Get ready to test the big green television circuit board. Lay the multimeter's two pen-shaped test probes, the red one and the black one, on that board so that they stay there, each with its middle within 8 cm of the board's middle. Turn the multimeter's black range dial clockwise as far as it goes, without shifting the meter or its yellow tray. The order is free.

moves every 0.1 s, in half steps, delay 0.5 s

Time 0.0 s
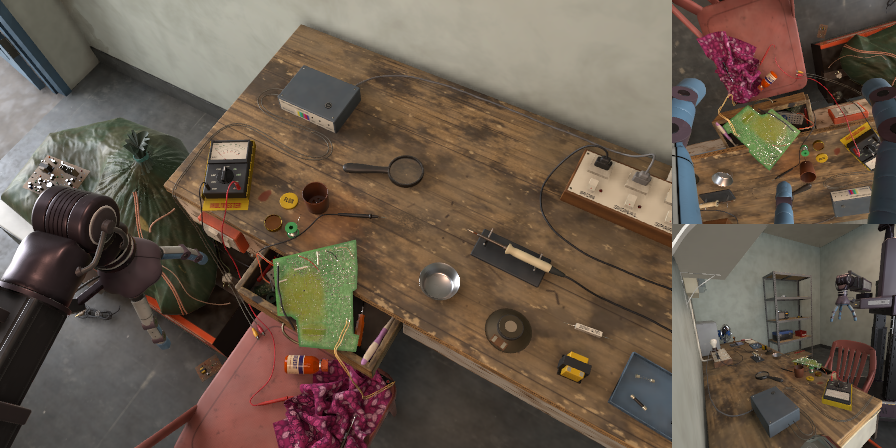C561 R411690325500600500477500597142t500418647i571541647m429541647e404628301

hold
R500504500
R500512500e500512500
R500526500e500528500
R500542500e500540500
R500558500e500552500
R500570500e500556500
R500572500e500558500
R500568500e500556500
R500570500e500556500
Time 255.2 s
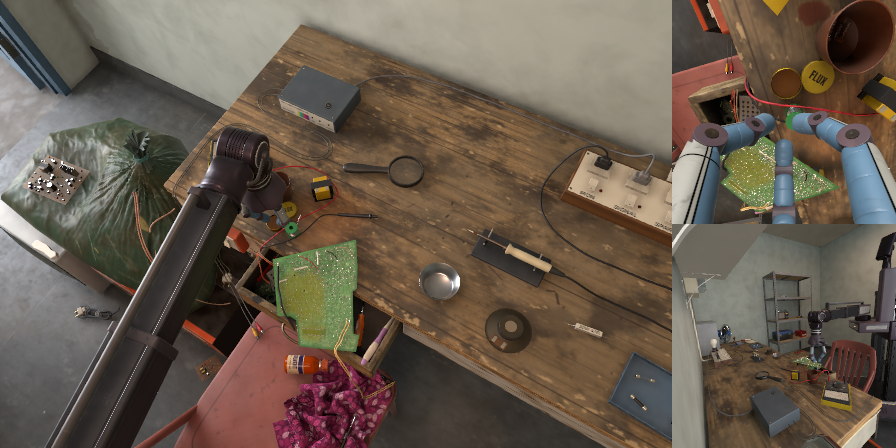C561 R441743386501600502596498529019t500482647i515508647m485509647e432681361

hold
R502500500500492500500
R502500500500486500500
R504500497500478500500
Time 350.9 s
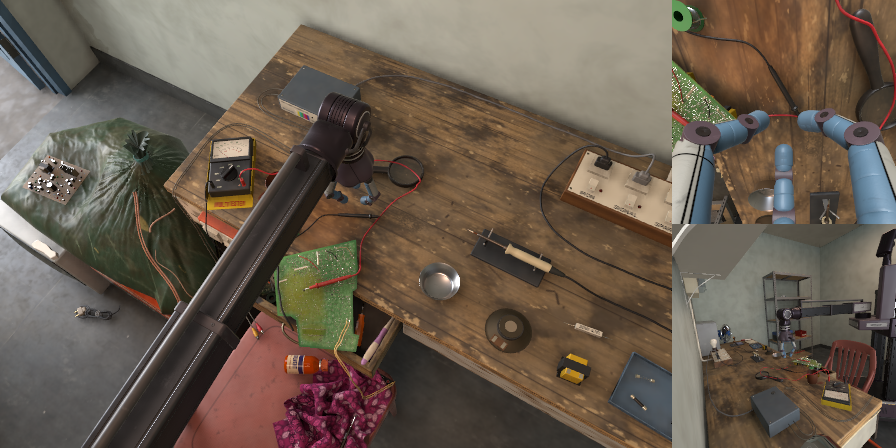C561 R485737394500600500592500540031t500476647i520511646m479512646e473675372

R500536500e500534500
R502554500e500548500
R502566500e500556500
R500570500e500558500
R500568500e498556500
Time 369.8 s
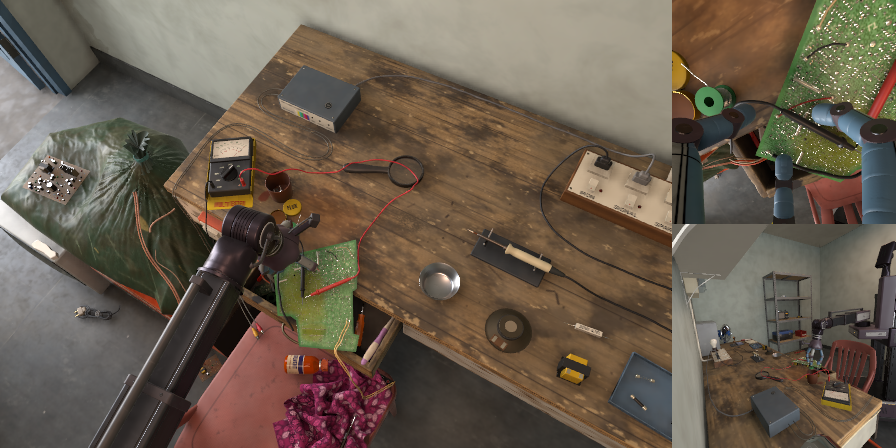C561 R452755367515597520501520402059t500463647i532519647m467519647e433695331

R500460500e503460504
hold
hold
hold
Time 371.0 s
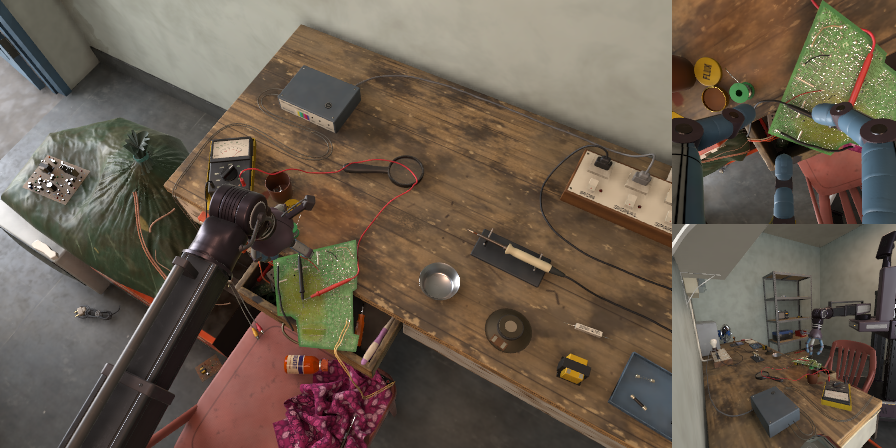C561 R452738367515597520501520402059t500463647i532519647m467519647e433679331

hold
hold
hold
hold
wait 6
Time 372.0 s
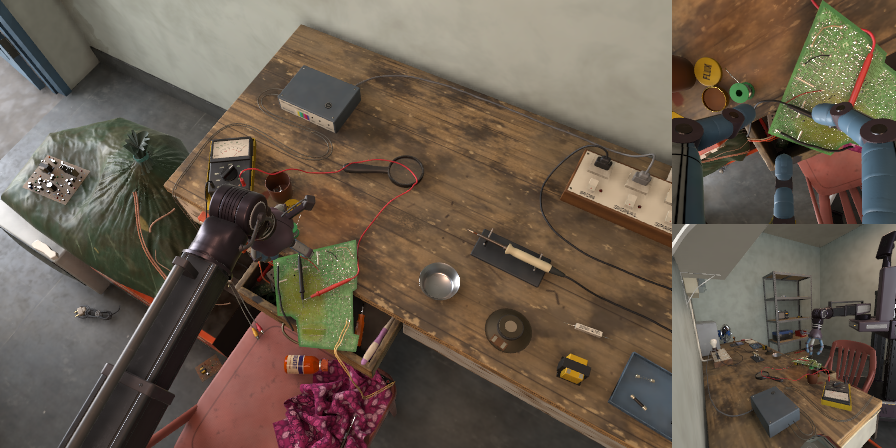C561 R452738367515597520501520402059t500463647i532519647m467519647e433679331

hold
hold
R499502508498492500500t500496500i504502500m497502500
R498502518496482499500t500492500i507504500m494504500
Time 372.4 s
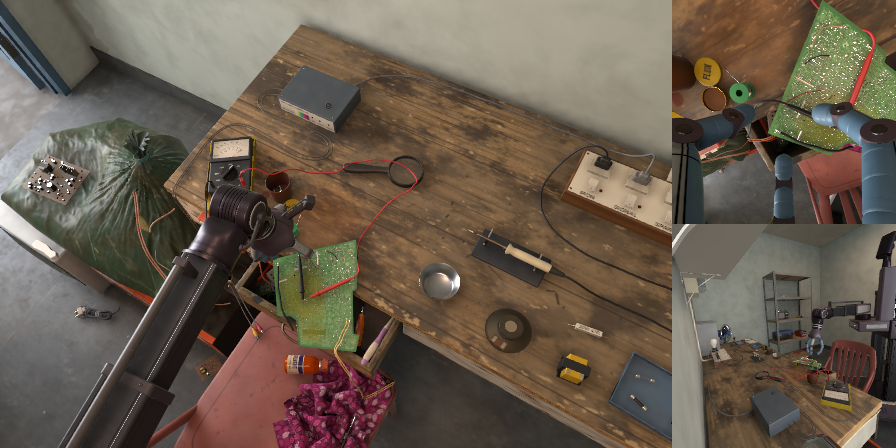C561 R452738367515597520501520402059t500463647i532519647m467519647e433679331

R497502535492470497500t500493500
R494502545490462497500
R493504551488458498500
R493504553488456498500
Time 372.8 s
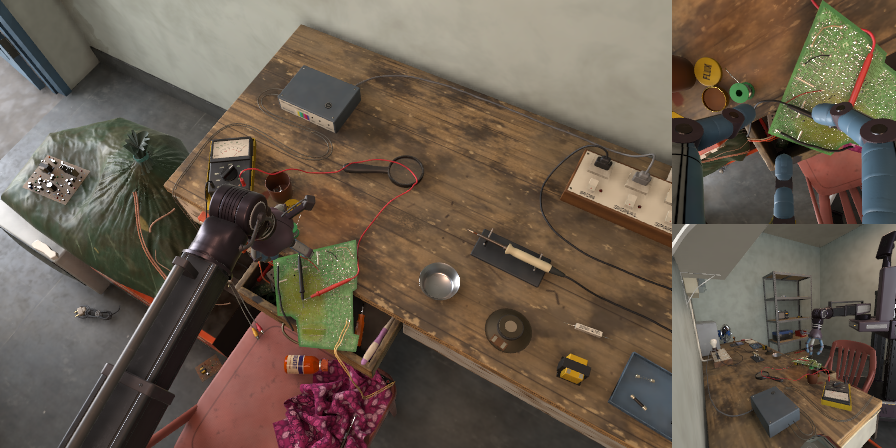C561 R452738367515597520501520402059t500462647i532519647m467519647e433679331

R493504553488454498500
R491502554488454500500
R491502554488454500500
R489502554490454499500
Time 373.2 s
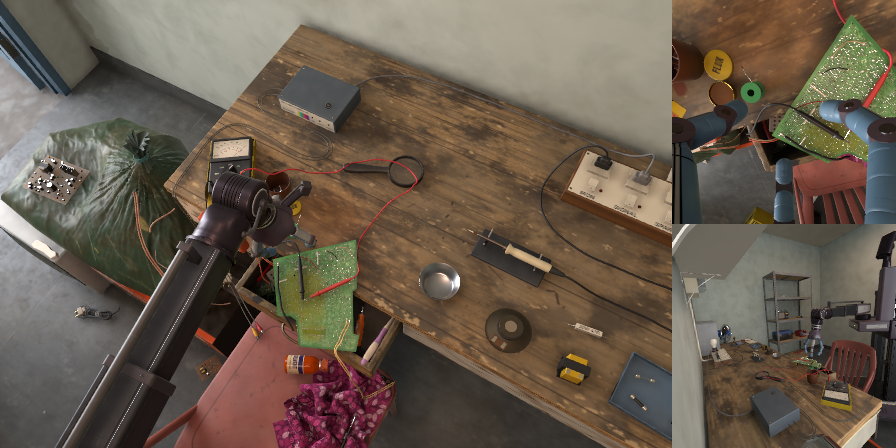C561 R451739373512598518518516403073t500455647i539522647m462522647e434679337

R489502554490454499500
R489502554490454501500
R489502554490454501500
R489502554490454501500
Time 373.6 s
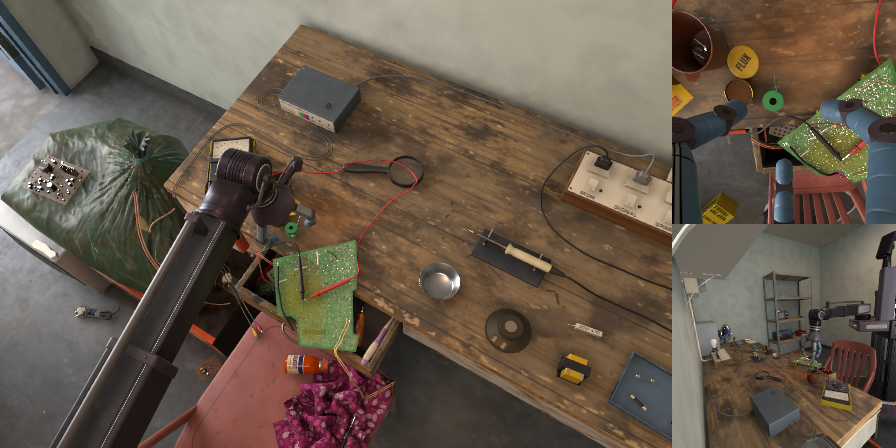C561 R449740382509599514544508410074t500455647i539522647m462523647e434679349

R487500554490454501500
R487500554490454501500
R487500554492454503500
R487500552492454503500
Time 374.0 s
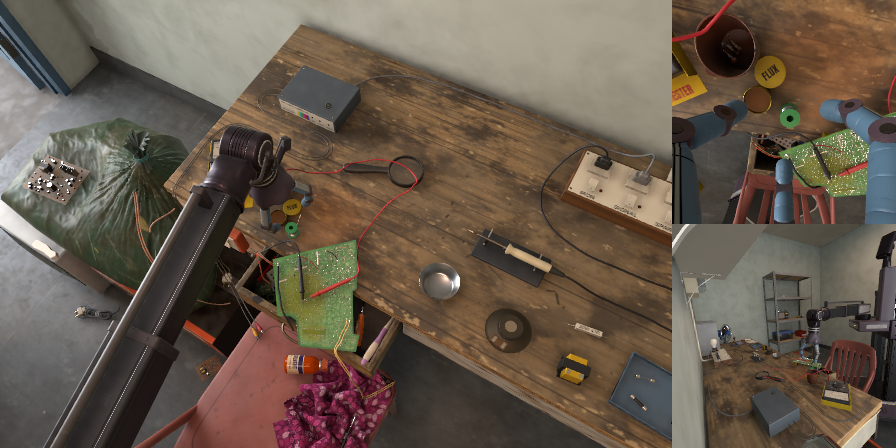C561 R447740391506599510566503425074t500455647i539522647m462523647e435679360

R488500548492456503500
R488500544492460503500
R491500536494470503500
R493500525496478503500
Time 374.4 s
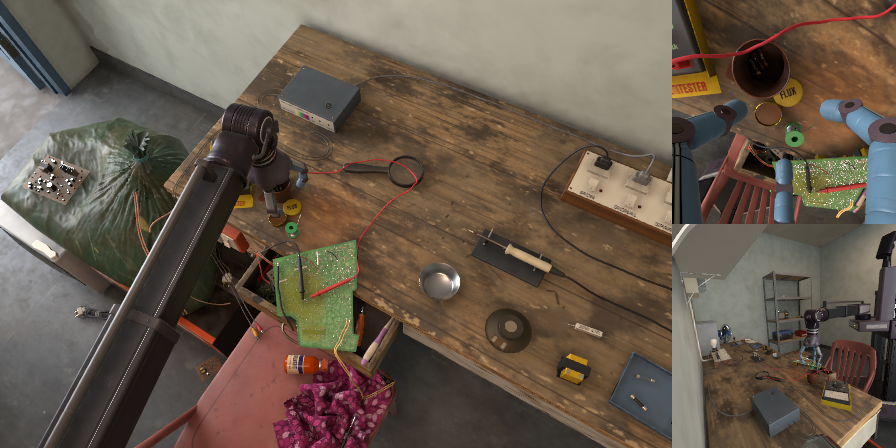C561 R445740400503600505584500446074t500455647i539522647m462523647e435679372

R496500513
hold
hold
hold
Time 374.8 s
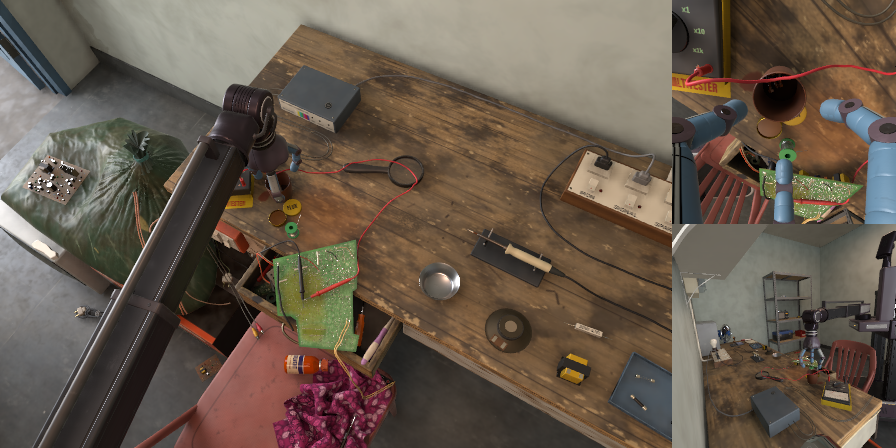C561 R443740408501600501595499469074t500455647i539522647m462523647e435679383

hold
hold
R500502500
R500504500
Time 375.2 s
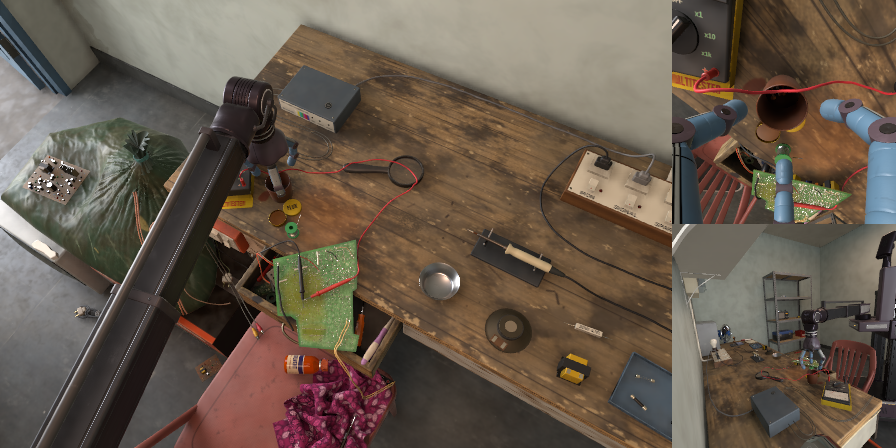C561 R442740410500600500597500476074t500455647i539522647m462523647e435679387

hold
R500506500
R500506500
R500508500
R500508500
R500510500
R500510500
R500512500
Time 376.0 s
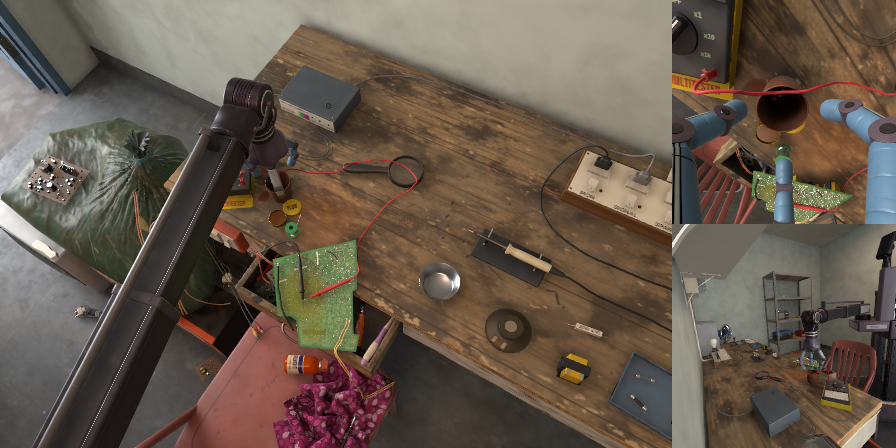C561 R442741410500600500597500476074t500455647i539522647m462523647e434679387

R500512500
R500512500
R500512500
R500512500
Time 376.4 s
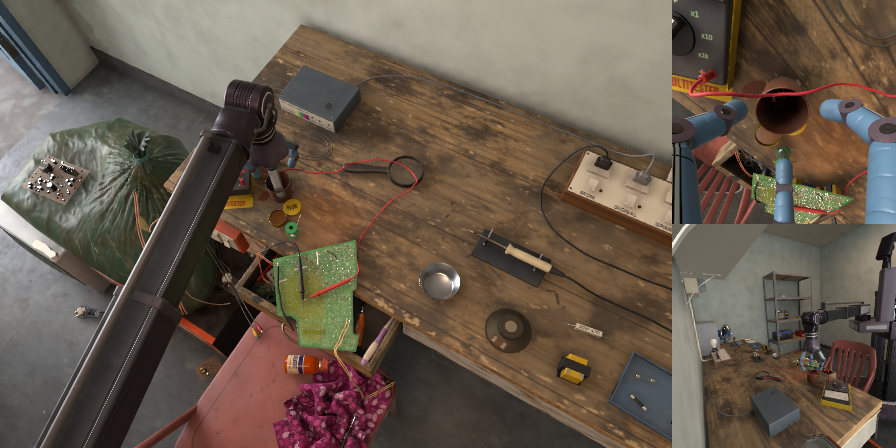C561 R442743410500600500597500476074t500455647i539522647m462523647e434681387

R500514498
R500514498
R502512500
R502510500
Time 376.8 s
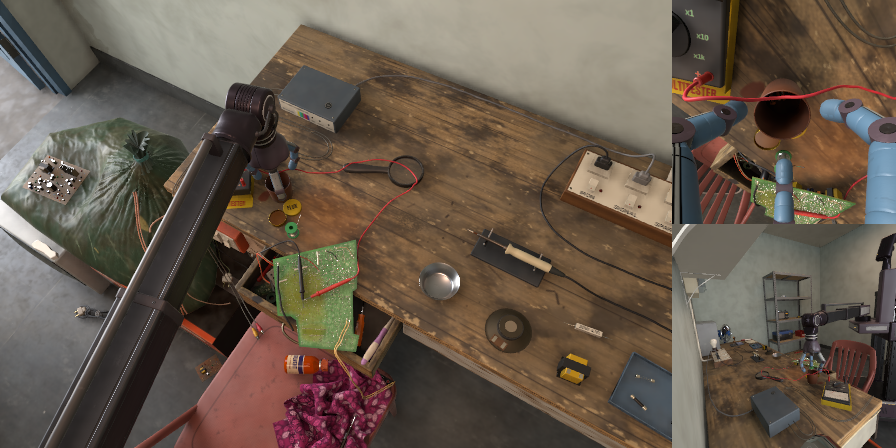C561 R442745411500600500597500476074t500455647i539522647m462523647e434683387

R502510500
R500510500
R500510500
R500508500
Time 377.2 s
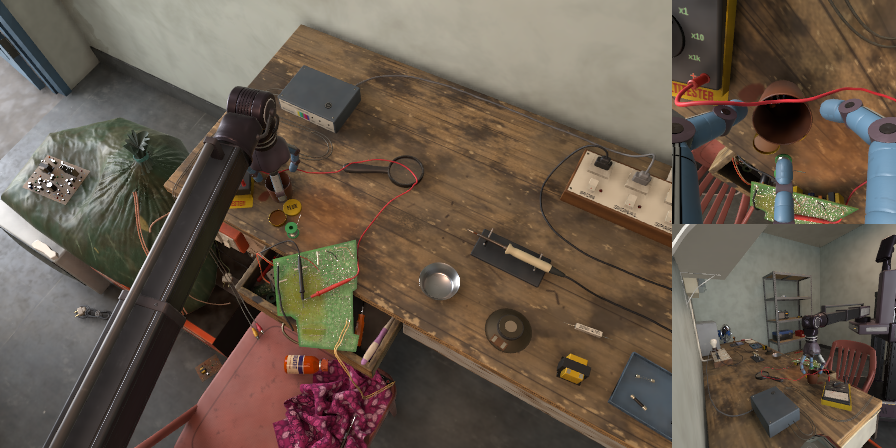C561 R442747410500600500597500476074t500455647i539522647m462523647e434685387

R500508500
hold
R500504500
hold
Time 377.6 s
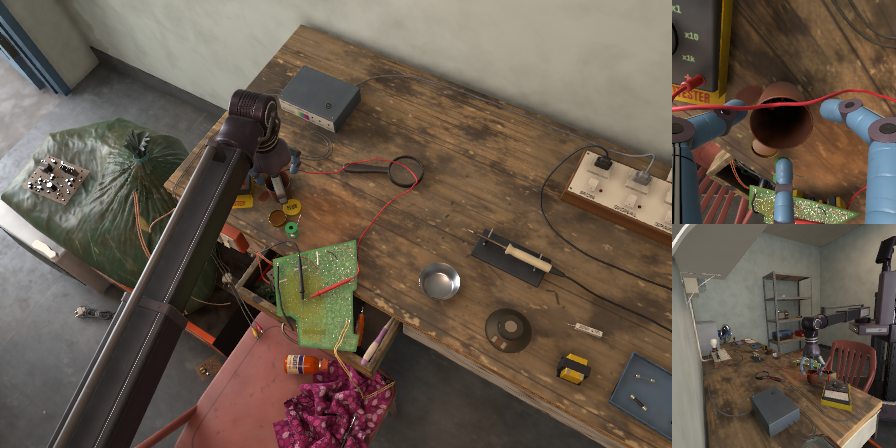C561 R442749410500600500597500476074t500455647i539522647m462523647e435687387

hold
hold
R498500500t500504500i496498500m503498500
Rt500505500m504497500
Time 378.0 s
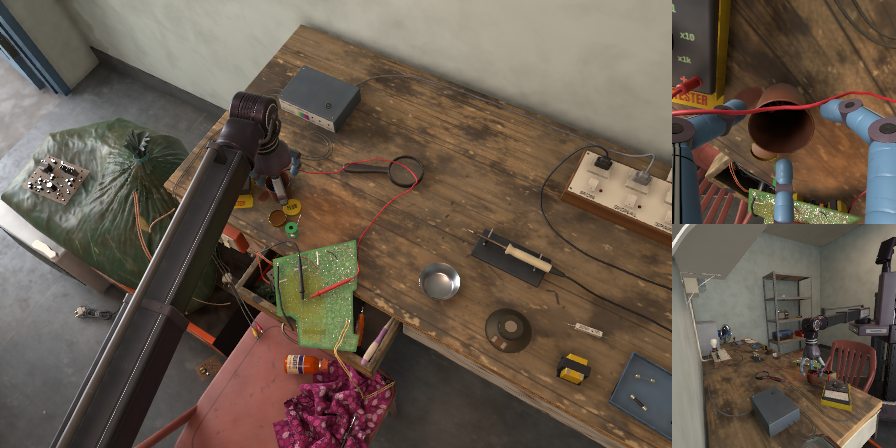C561 R442750410500600500597500476074t500455647i539522647m462523647e435689387

R496500503t500505500i495497500m504497500
R496500503t500505500i495497500m505497500
R497500504t500505500i495497500m505497500
R497500504t500505500i495497500m505497500
R497500504t500505500i495497500m505497500
R497500504t500501500i499500500m505497500
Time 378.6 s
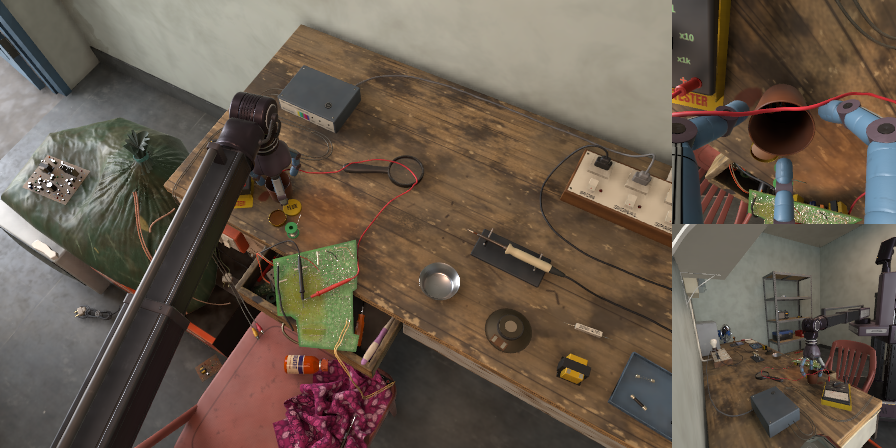C561 R442750411500600500597500476068t500458647i537521647m463521647e434689387

R496500503m505497500
Rt500499500m505497500
Rt500505499i494496498m504498498
Rt500508498i490493497m508496497
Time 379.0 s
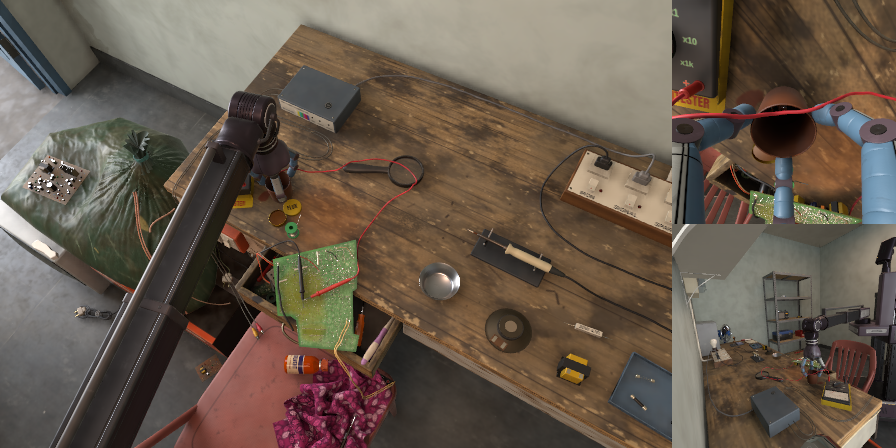C561 R442750411500600500597500476056t500464647i532518647m469518647e434689388

Rt500512497i486492495m511494495
R500500500i487492496
hold
hold
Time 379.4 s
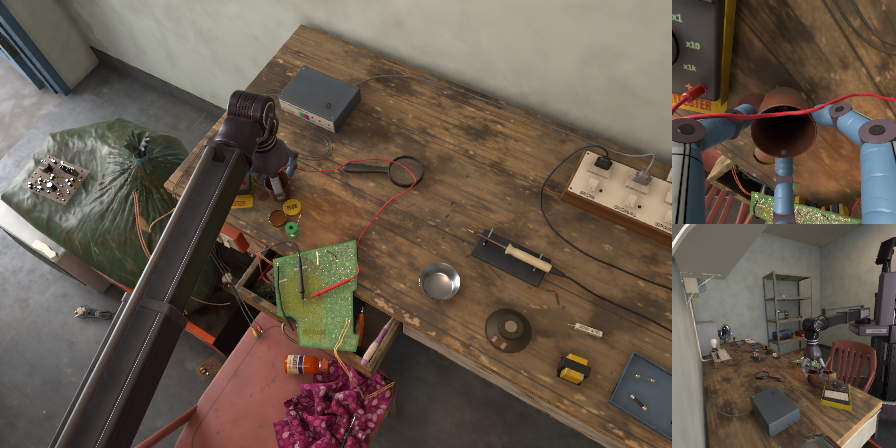C561 R441750412500600500597500476053t500464647i531519647m473515647e433689388

R500496500
R500488500e500488500
R500478500e500478500
R500476500e500478500
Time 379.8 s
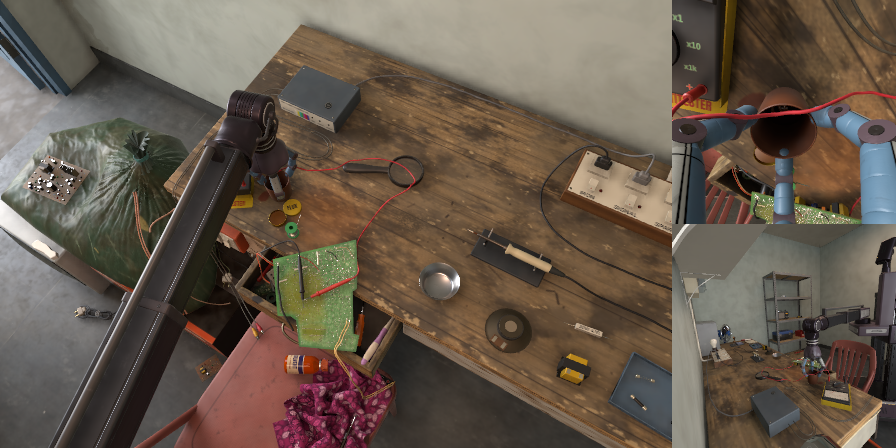C561 R441750412500600500597500476050t500466647i530518647m475515646e433689388

hold
hold
hold
R507500495500498500500
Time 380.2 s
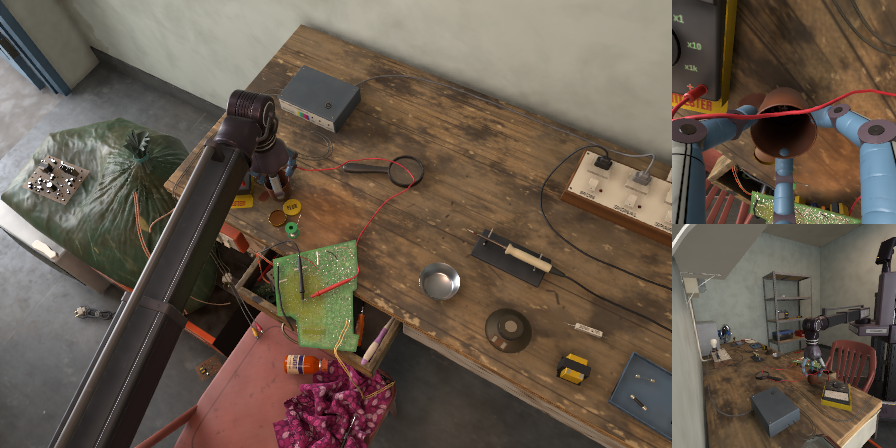C561 R441750412500600500597500476050t500466647i530518647m475515646e433688388

R517500492500494500500
R530500486500490500500
R538500483500486500500
R544500480500480500500
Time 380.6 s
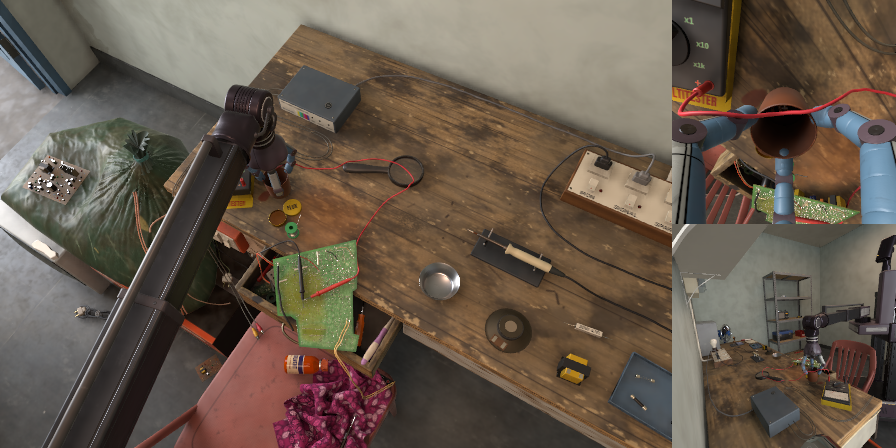C561 R441747412500600500597500476050t500466647i530518647m475515646e433685388

R545500478500476500500
R546500480500472500500
R544500482500470500500
R540500485500468500500
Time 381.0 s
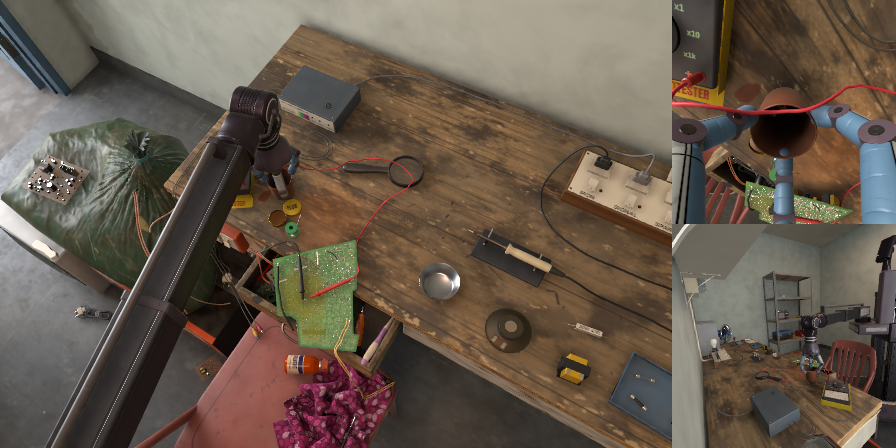C561 R444747410500600500598500479050t500466647i530518647m475515646e435685387

R539500487500466500500
R535500487500466500500
R531500490500466500500
R529500490500470500500
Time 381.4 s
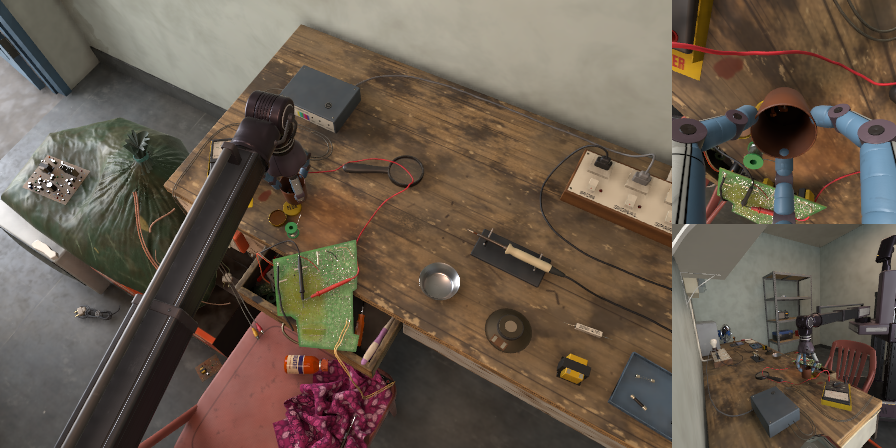C561 R451747407500600500600500493050t500466647i530518647m475515646e442685384

R525500493500472500500
R519500493500478500500
R512500496500484500500
R506500497
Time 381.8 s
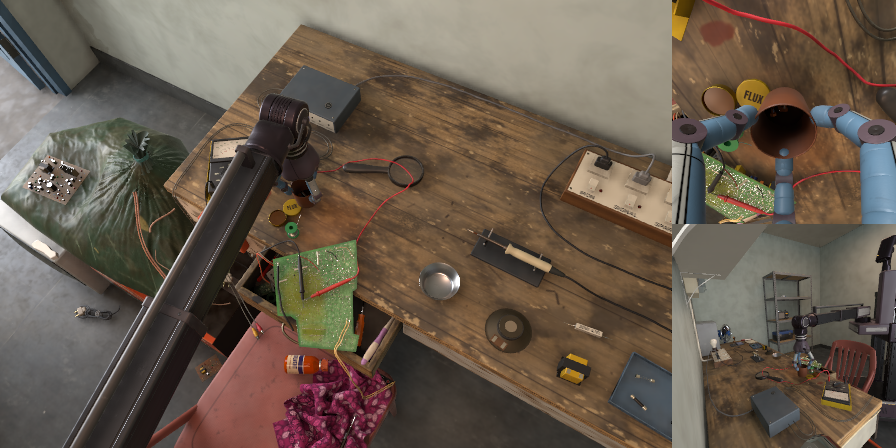C561 R458747405500600500599500513050t500466647i530518647m475515646e448685382

hold
hold
hold
hold
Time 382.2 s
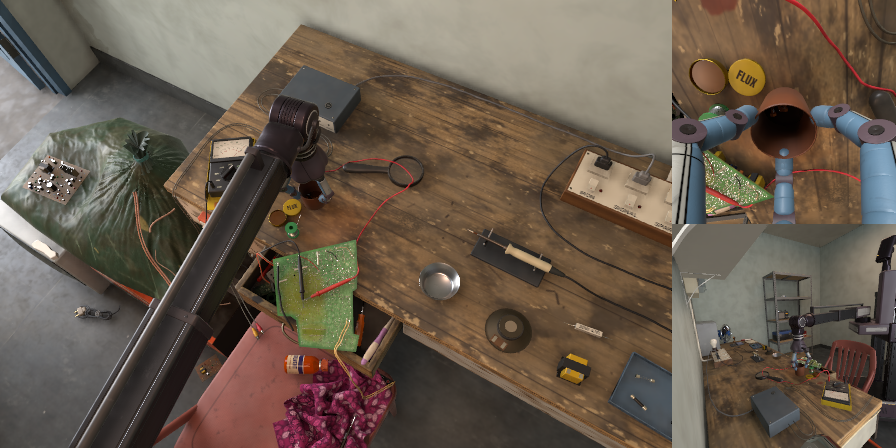C561 R462747404500600500596500529050t500466647i530518647m475515646e452685381

R500502500
R500504500
R500506500
R500508500
R500510500
R500510500
R500510500
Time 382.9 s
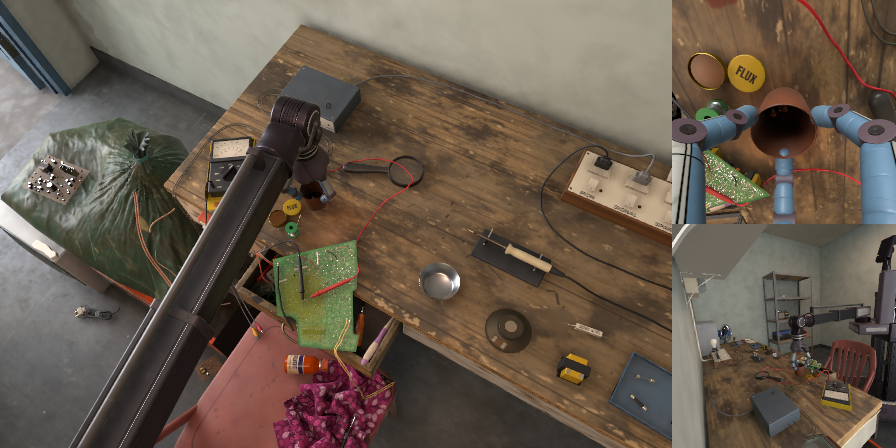C561 R462747403500600500595500531050t500466647i530518647m475515646e453686380

R500510500
R500508500
R500508500
hold
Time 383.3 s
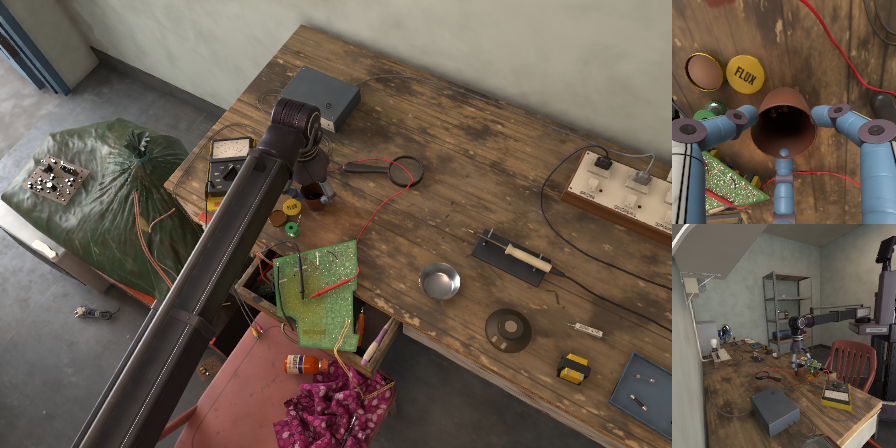C561 R462748403500600500595500531050t500466647i530518647m475515646e453687380

hold
hold
hold
hold
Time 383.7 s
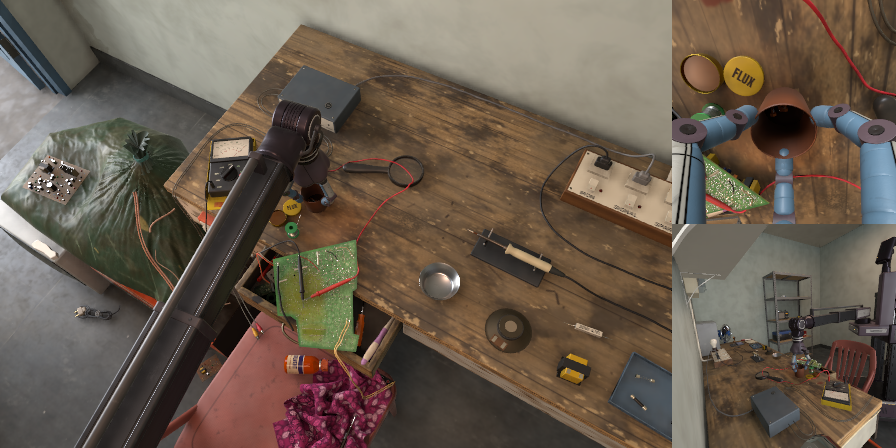C561 R462750403500600500595500531050t500466647i530518647m475515646e453689381

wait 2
Rt500508498i489493497m509494497
Rt500503499i495497499m504498499
Rt500499500i501500500m499500500
Rt500499500i501500500m499501500
Rt500498500i502501500m499501500
Rt500498500i502501500m498501500
Rt500496500i504502500m496502500
Rt500494500i506503500m491505500
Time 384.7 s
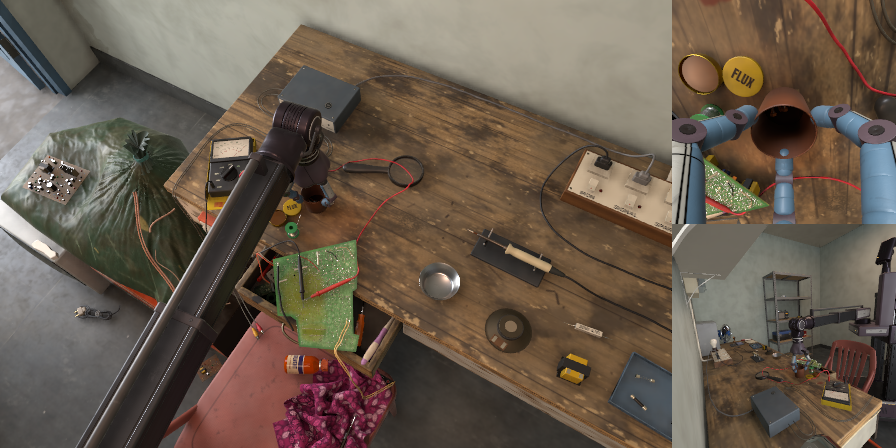C561 R463751403500600500595500531051t500465647i530519647m474516646e453689380

Ri504502500
Rm494503500
Ri501500500
hold
hold
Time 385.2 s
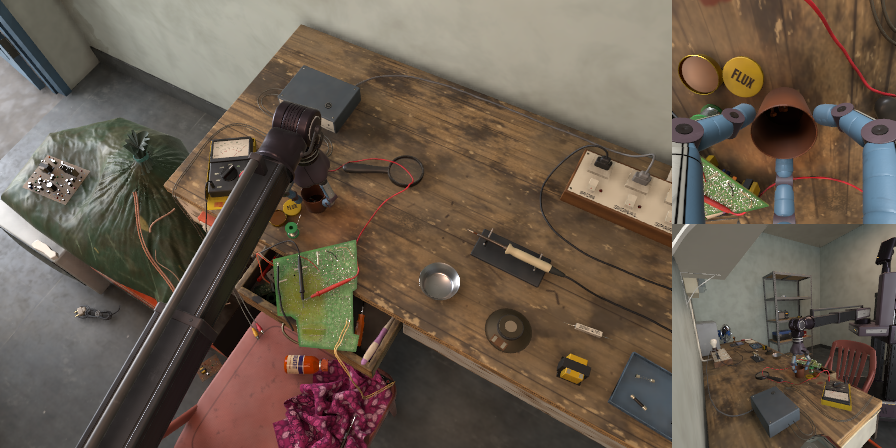C561 R462751403500600500595500531057t500462647i533520647m471517646e453689381

R500496500
R500484500e500486500
R500470500e500472500
R500462500e500462500
R500466500e500468500
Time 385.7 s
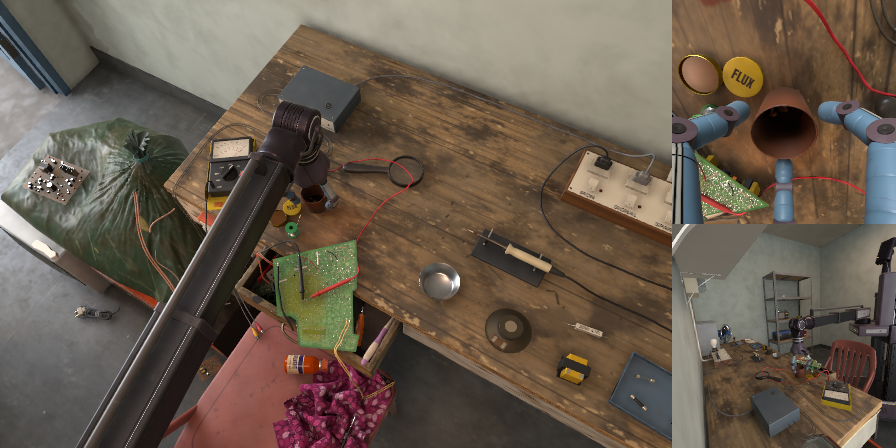C561 R462751403500600500595500531069t500457647i537522647m464521647e453689381

hold
hold
hold
R496500499t500502500i499499500m501499500
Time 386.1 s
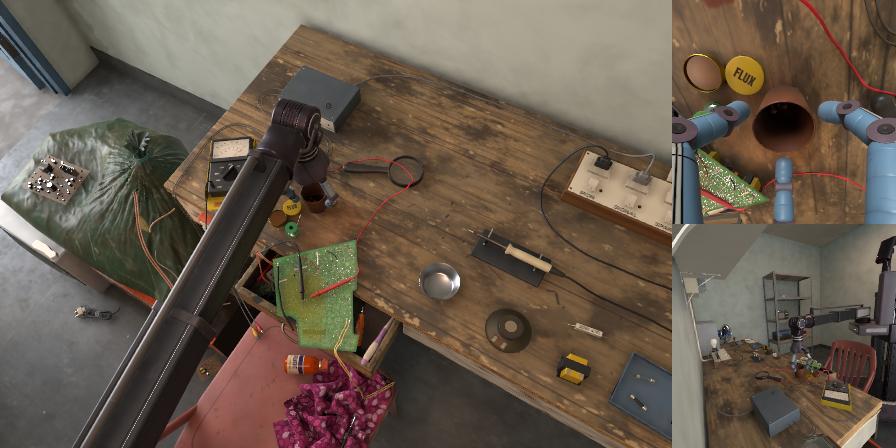C561 R462748403500600500595500531069t500457647i537522647m464521647e453687381

R492500499500502500500t500507500i494496500m506496500
R486500498t500512500i490494500m510494500
R482500498500504500500t500512500i490494500m510494500
R480500499t500512500i489494500m510494500
R478500499500504500500t500512500i489494500m510494500
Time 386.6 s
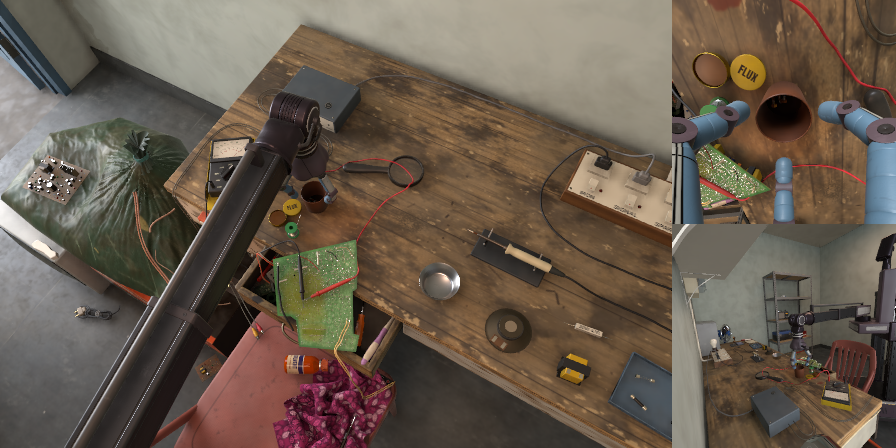C561 R462745403500600500595500531069t500457647i537522647m464521647e453683381

R478500499500504500500t500512500i489493500m511494500
R478500499500504500500t500505500
R478500499500504500500t500504499i494496498m505497498
R478500499t500502500i498499500m502499500
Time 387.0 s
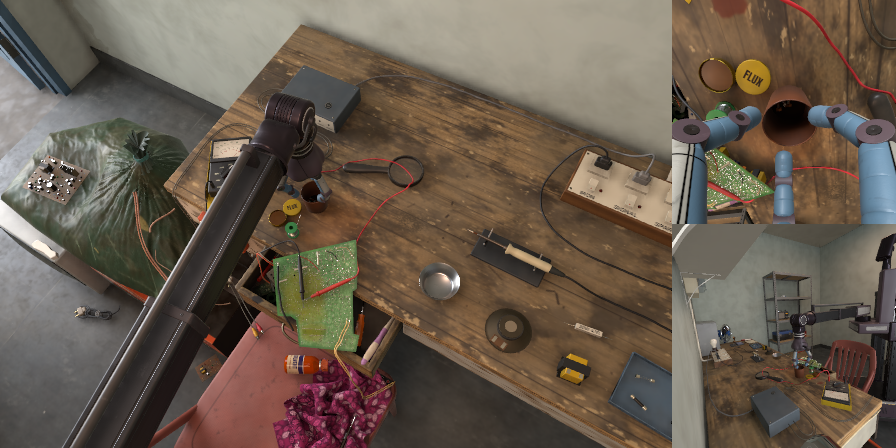C561 R460745403500600500596500529046t500470647i527516647m473516647e451683380

R478500499500504500500i498499499m502499499
R477500497t500504498i495497498m505497498
R477500497500504500500t500501500i499500500m500500501
R477500497500504500500t500503499i497498499m503499499
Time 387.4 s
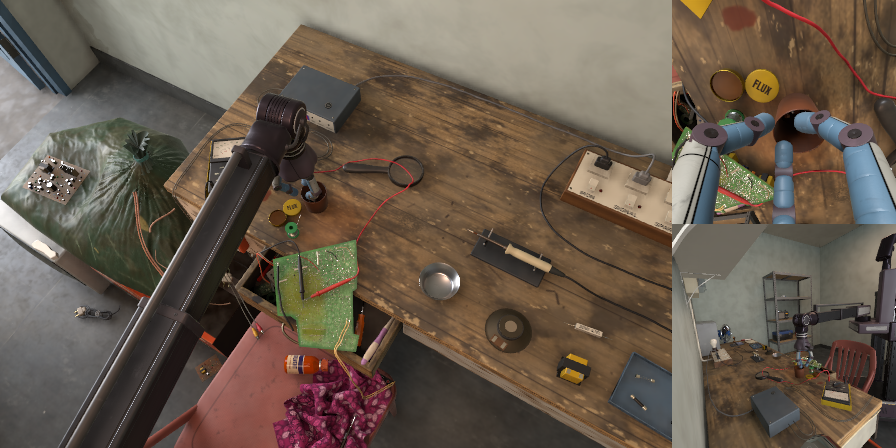C561 R456745403500600500596500527021t500481647i516509647m484509647e447683380

R480500499t500500501i501501501m499501501
R482500498500504500500t500501499i498499499m502499499
R486500498t500504498i494497497m506496497
R490500499t500500501i501500500m499500500
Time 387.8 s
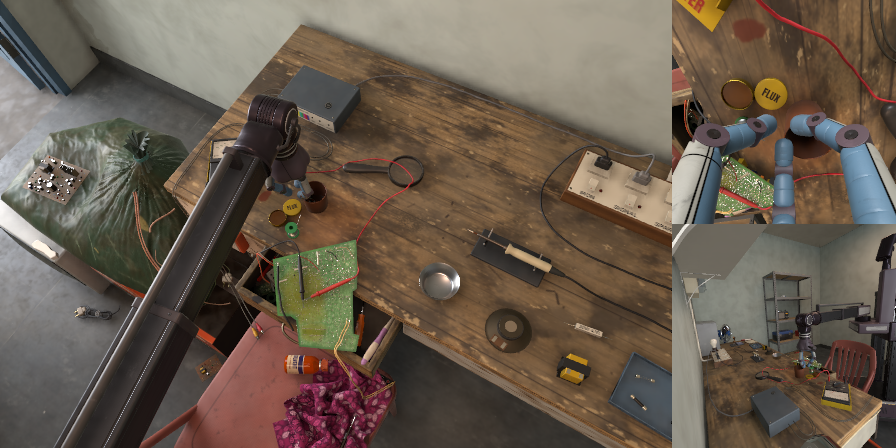C561 R452745403500600500597500525013t500485646i512507645m487507645e444683380

Rt500502500i498499499m502498499
R498500500t500504498i495497498m505497498
Rt500498501i503502502m498501502
hold
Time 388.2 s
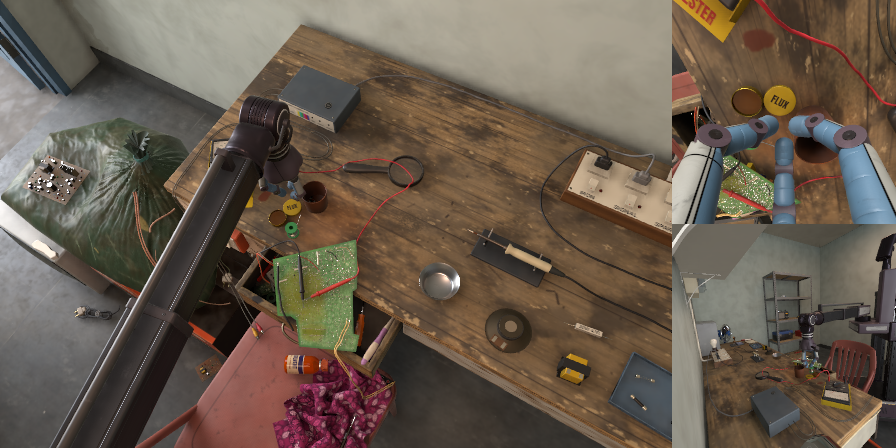C561 R449745403500600500597500523012t500486646i511507645m488507645e441683379

Rm495503503
hold
R500504500
R500518500e500518498
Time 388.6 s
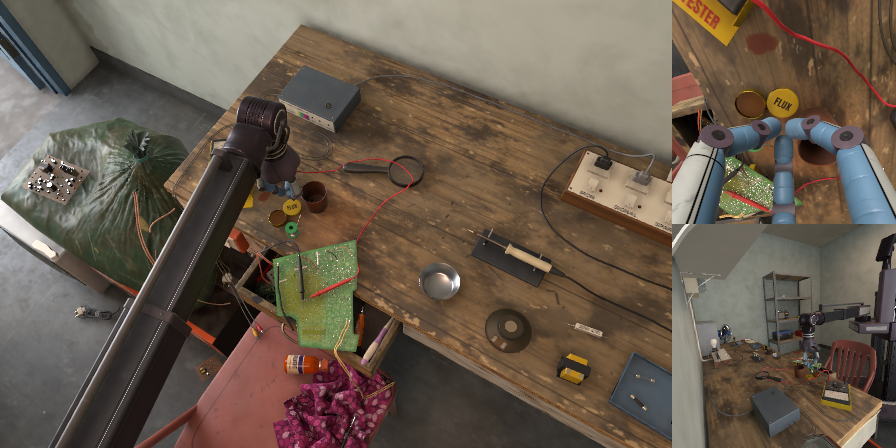C561 R448745402500600500597500523003t500490644i507504643m492504644e439683379

R500536500e500536498
R500552500e500550498
R500558500e500556498
R500550500e500552498
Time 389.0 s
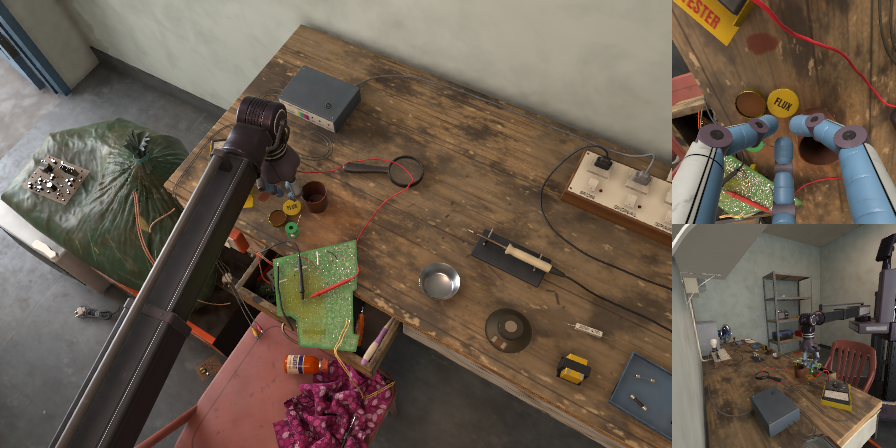C561 R448745402500600500597500523013t500485647i513507646m487507647e439683379

R500534500e500534498
hold
hold
hold
